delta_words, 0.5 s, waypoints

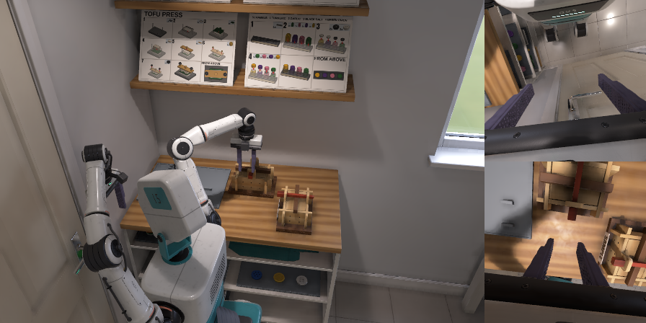R 5 1039 1420, 0 100 1, 98 0 -18, 46. L -449 927 991, 0 100 0, -24 0 -97, 128. Base. Camera 1242, -1 58 82, 100 1 0

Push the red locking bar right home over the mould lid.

R left 22 up 2 near 68 tipnear 1 ccw 1 L near 1 tipaway 0 B500500500
